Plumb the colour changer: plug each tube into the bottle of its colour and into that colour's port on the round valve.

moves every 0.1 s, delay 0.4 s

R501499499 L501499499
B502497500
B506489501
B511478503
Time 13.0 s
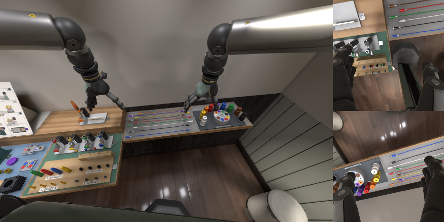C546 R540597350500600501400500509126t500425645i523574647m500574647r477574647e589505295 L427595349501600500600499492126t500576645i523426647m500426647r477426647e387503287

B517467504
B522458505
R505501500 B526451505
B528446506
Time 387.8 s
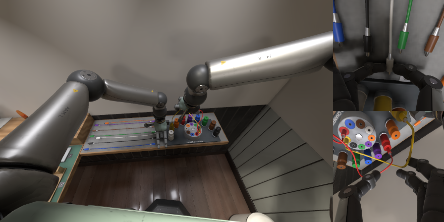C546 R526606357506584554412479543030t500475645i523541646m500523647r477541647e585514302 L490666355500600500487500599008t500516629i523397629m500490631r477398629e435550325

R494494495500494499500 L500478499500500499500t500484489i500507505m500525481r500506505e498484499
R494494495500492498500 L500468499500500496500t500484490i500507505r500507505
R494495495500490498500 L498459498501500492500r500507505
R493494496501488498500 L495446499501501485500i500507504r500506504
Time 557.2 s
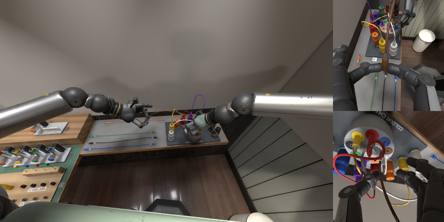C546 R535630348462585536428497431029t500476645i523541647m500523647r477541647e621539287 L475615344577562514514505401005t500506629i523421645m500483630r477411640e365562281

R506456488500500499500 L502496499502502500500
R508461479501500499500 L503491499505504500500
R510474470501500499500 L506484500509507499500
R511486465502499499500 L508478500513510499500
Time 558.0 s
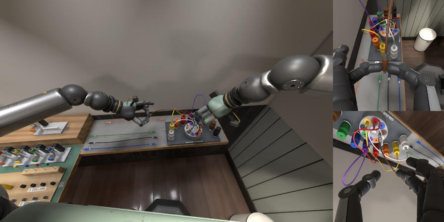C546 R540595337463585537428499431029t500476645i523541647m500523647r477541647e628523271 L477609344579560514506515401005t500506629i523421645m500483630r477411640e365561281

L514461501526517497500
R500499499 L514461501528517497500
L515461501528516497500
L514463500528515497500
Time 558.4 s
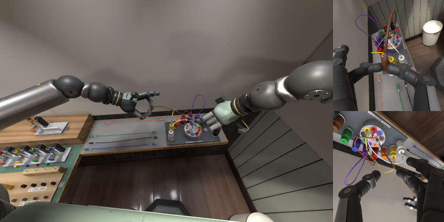C546 R542595330463585538428501430029t500476645i523541647m500523647r477541647e632525264 L482595346584553514485546412005t500506629i523421645m500483630r477411640e365558283

L515464499529514497500e504492508
L516465500531514497500
L517464500534515497500
L518463500536515496500
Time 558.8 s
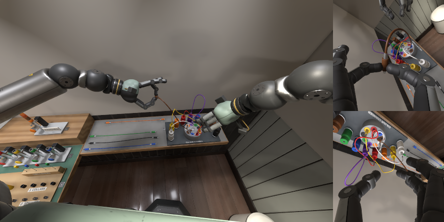C546 R542594330464585538428501430029t500476645i523541647m500523647r477541647e632525264 L489578346589544513470577444005t500506629i523421645m500483630r477411640e367556286

L519462500538514495500
L519462500540513495500e508492511
L517462500540511496500e509492511
L515463499538509496500e508493510
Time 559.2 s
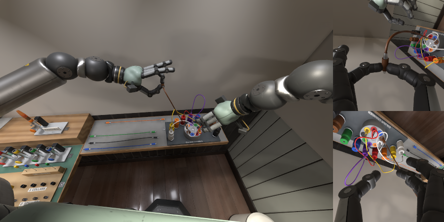C546 R542594330464585538428501430029t500476645i523541647m500523647r477541647e632525264 L496562347593534511466594495005t500506629i523421645m500483630r477411640e369553289

L513464499535508495500
L510466499531507496500
L507465499530505496500
L505465499528504496500
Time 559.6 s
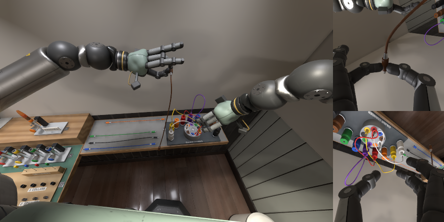C546 R542594330464585538428501430029t500476645i523541647m500523647r477541647e632525264 L504546347597521510477581554005t500506629i523421645m500483630r477411640e373550294

L503464499527503496500
L503463499527503496500
L503466499524502497500
L503470498521501497500e505488503
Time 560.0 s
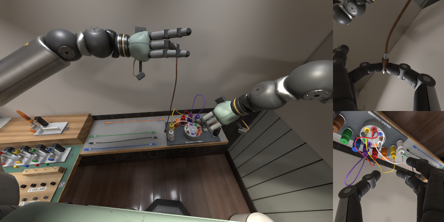C546 R542594330463585538428501430029t500476645i523541647m500523647r477541647e632525264 L508531348599511509487548587005t500506629i523421645m500483630r477411640e376547297

L501478498515501498500
L500485498510500498500
L494493499505500499500
L487498500
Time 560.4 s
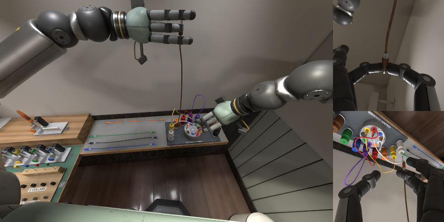C546 R542594330463585538428501430029t500476645i523541647m500523647r477541647e632525264 L509515348600503508492513599005t500506629i523421645m500483630r477411640e378543299

L476500501
R497499499 L467501502
R488499499500501500500 L459501502
R476499500500503500500e483485521 L455501502
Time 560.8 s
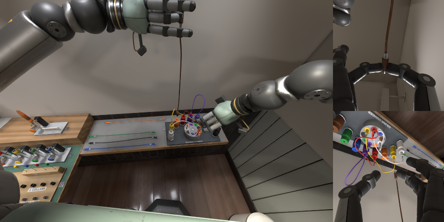C546 R542594330463585538428500430029t500476645i523541647m500523647r477541647e632525264 L509510348600500507493500600005t500506629i523421645m500483630r477411640e378540299

R463500502500504500500e470478533 L452502502
R454499504500505500500 L453503501
R449499504500506500500 L457503500
R449500503500506500500 L464504499
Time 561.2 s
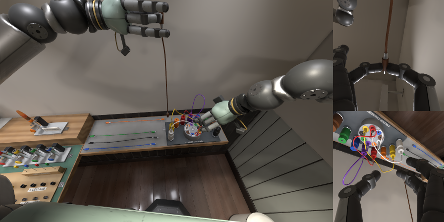C546 R540594330464585538428500431029t500476645i523541647m500523647r477541647e631524266 L496510349600500508492500600005t500506629i523421645m500483630r477411640e372543292

R451501503500506500500e445482535 L470506497
R453502503501505500500e444485530 L473510496
R458505503501504500500e450493525 L475516496
R461509503e455500523 L477520496
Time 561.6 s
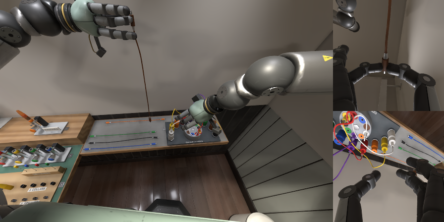C546 R519594332467585541422500437029t500476645i523541647m500523647r477541647e615514282 L474512350600500508492500600005t500506629i523421645m500483630r477411640e365546281

R467513503500501501500e462505519 L482521497
R472515503500501501500 L486520498
R476517502 L490520498
R477517502 L493519498
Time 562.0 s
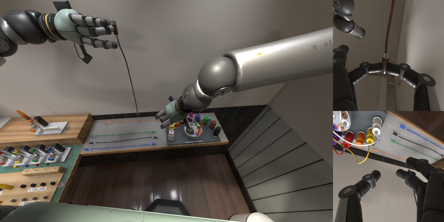C546 R499596334471585543418501443029t500476645i523541647m500523647r477541647e592507296 L461518349600500508492500600005t500506629i523421645m500483630r477411640e361548273

R477517502 L494518498
R477517502 L495516498
R477517502e471510508 L497513498
R479516502e474511507 L499508498
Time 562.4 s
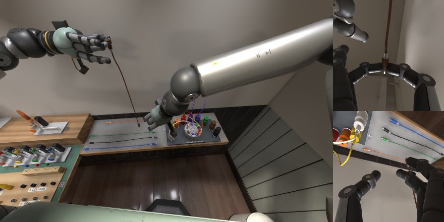C546 R486604336471585543417500444029t500476645i523541647m500523647r477541647e576510303 L455528349600500508492500600005t500506629i523421645m500483630r477411640e358550266

R487509500e484507504 L500504498
Re494504502
R502499499
hold
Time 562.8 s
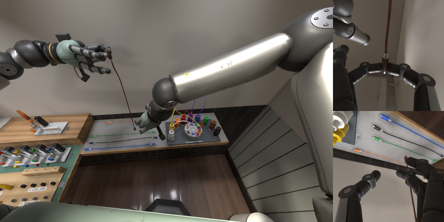C546 R475611337471585544417500444029t500476645i523541647m500523647r477541647e564515307 L453534349600500508492500600005t500506629i523421645m500483630r477411640e357551263

hold
hold
L500499499
L500498499
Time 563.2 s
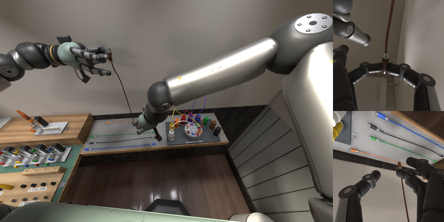C546 R473613338470585544417500444029t500476645i523541647m500523647r477541647e561517309 L453535349600500508492500600005t500506629i523421645m500483630r477411640e357551263

hold
hold
hold
hold
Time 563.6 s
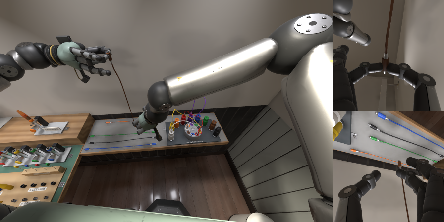C546 R473613338470585544417500444029t500476645i523541647m500523647r477541647e561517309 L452535349600500508492500600005t500506629i523421645m500483630r477411640e357551263

R490506500
R480514502
R476518502
R477517502
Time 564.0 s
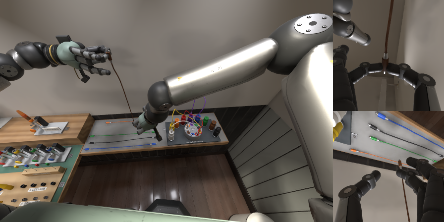C546 R473613337470585544417500443029t500476645i523541647m500523647r477541647e561517309 L452535349600500508492500600005t500506629i523421645m500483630r477411640e357551263

R481515502
R485511501
R492505500
Re493500499
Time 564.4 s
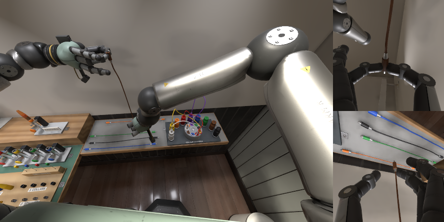C546 R465620339470585543417500443029t500476645i523541647m500523647r477541647e553522310 L452535349600500508492500600005t500506629i523421645m500483630r477411640e357551263

hold
hold
hold
hold
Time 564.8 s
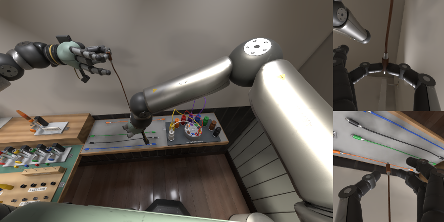C546 R459624339470585543417500444029t500476645i523541647m500523647r477541647e546526311 L452535349600500508492500600005t500506629i523421645m500483630r477411640e357551263

R502499499
hold
hold
hold
R498502504500500499500
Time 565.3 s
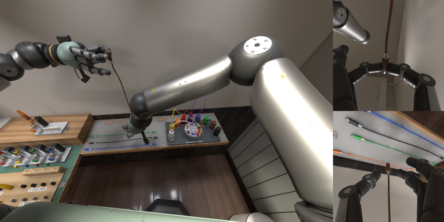C546 R459624339470585544417500444029t500476645i523541647m500523647r477541647e546525311 L452535349600500508492500600005t500506629i523421645m500483630r477411640e357551263

R495506509
R492508512
R491508513500500499500
R493507511
R495506509
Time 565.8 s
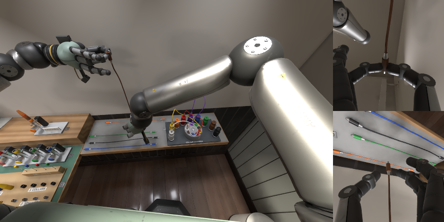C546 R459624340470585544417500443029t500476645i523541647m500523647r477541647e545526311 L452535349600500508492500600005t500506629i523421645m500483630r477411640e357551263

R497503506 L502499498
R498501503
hold
hold
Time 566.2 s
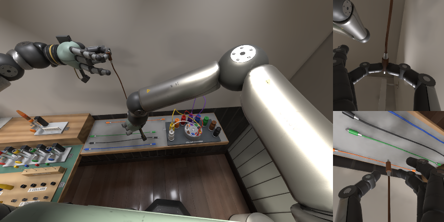C546 R455628346472586543417502444029t500476645i523541647m500523647r477541647e541530311 L452535349600500508492500600005t500506629i523421645m500483630r477411640e357551263

hold
R502499498
R502499498500501500500
hold
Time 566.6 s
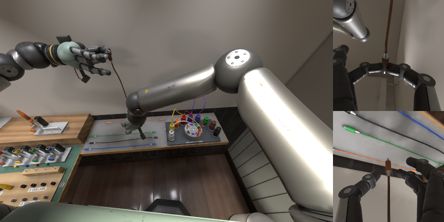C546 R454629348472586543417501444029t500476645i523541647m500523647r477541647e540531311 L452535349600500508492500600005t500506629i523421645m500483630r477411640e357551263

R501499498
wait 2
Rt500509500m500493500
Rt500510501m500494501
Rt500511501m500493501
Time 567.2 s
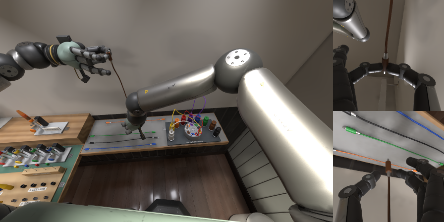C546 R454629348472586543417502444029t500476645i523541647m500523647r477541647e540531311 L452535349600500508492500600005t500506629i523421645m500483630r477411640e357551263

Rt500510500m500492500
Rm500491498
Rm500491498
Rt500504499m500490497
Rt500505498m500489496
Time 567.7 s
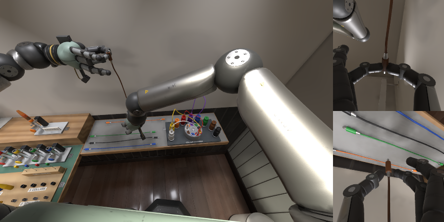C546 R454629348472586543417501444016t500483646i523541647m500517648r477541647e540531311 L452535349600500508492500600005t500506629i523421645m500483630r477411640e357551263

Rt500507497m500489496
Rt500509496m500488495
Rt500510495
Rt500511495
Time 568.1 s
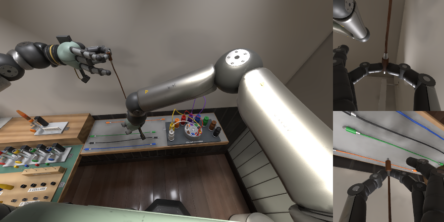C546 R454629348472586543417501444005t500488646i523541647m500511647r477541647e540531311 L452535349600500508492500600005t500506629i523421645m500483630r477411640e357551263

hold
hold
hold
hold
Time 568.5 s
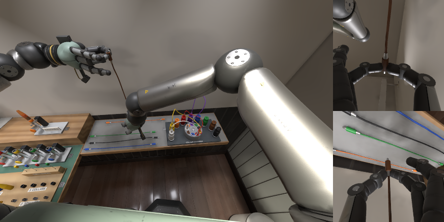C546 R454629348472586543417502444002t500489645i523541647m500509647r477541647e540531311 L452535349600500508492500600005t500506629i523421645m500483630r477411640e357551263

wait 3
R509491497500499501500 L503499498492500502500
R518481495 L505498498483499504500
R529470493500499501500e529477498 L507498497477498506500
R535465490e536472495 L508498496473497507500
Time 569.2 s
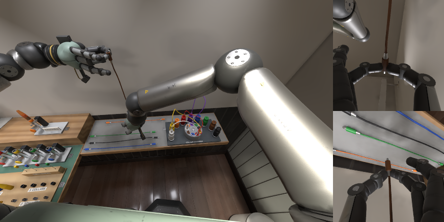C546 R454629348472586543417501444002t500490645i523541647m500510647r477541647e540531311 L452535349600500508492500600005t500506629i523421645m500483630r477411640e357551263

R538462490499498500500e541473492 L508497497469495508500
R539464490499498500500e543476490 L508498497467493509500
R542467491499498501500e548478487 L508498497464491509500
R545471491499497501500e552484485 L508499497462489510500
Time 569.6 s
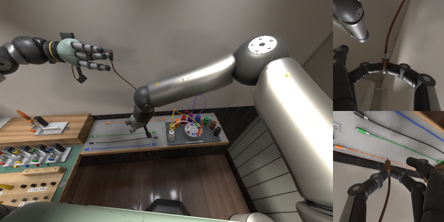C546 R463620345471585543418501443002t500490645i523541647m500510647r477541647e548525311 L454535348599508508490526596005t500506629i523421645m500483630r477411640e358550264

R548477490499496501500e555491483 L510505497460487510500e508486518
R551483490499496501500e557497480 L511511497459484510500
R553490491499496501500e558503477 L511519496459482510500
R553496491499496501500e556509475 L511526496460480510500
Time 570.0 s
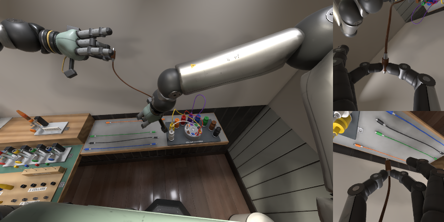C546 R480605342468585541420499440002t500490645i523541647m500510647r477541647e568514306 L457535348596526510474568568005t500506629i523421645m500483630r477411640e359547269

R552500492499496502500e557513471 L511532497461477509500
R551505492499495502500 L511536497462475507500
R544516493500496501500 L511540497464473506500
R534527494500497500500 L511541497466473505500
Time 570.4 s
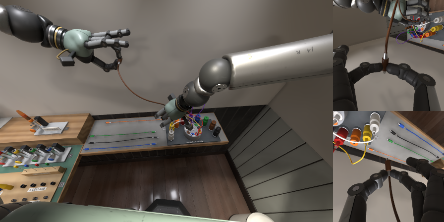C546 R502599338464585538424497435002t500490645i523541647m500510647r477541647e593512297 L461542347588546510453588509005t500506629i523421645m500483630r477411640e362542276

R521535496 L510545497468473504500
R510537498e507522503 L510547498470473504500
R505539499e501521508 L509554498473474504500e505510509
R503539500500500500500e500522509 L509561497476475503500e504513508
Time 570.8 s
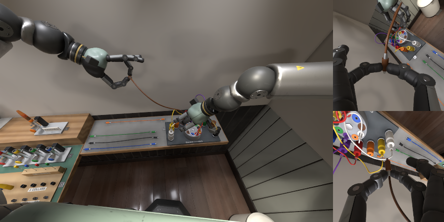C546 R522604336460585536428495431002t500490645i523541647m500510647r477541647e616519285 L465559346578561511454569444005t500506629i523421645m500483630r477411640e364543281

R503534505e498520509 L509560496479477500500e502518505
R504526511e497517508 L509553497482480497500e501520502
R506519516e496512507 L508544497485483496500e501518500
R506511519 L507533497490487495500e499515497
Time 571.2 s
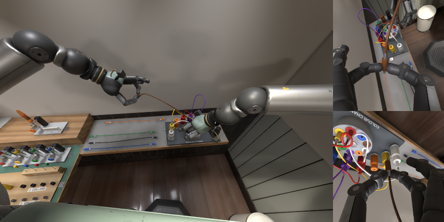C546 R527621335460585535429495430002t500490645i523541647m500510647r477541647e621530284 L469582346570571512481533408005t500506629i523421645m500483630r477411640e367547285

R508505518 L506527497495493494500
R510502515 L505522497499498493500
R510500513 L505517498501500493500
R509499511 L504512498502500493500
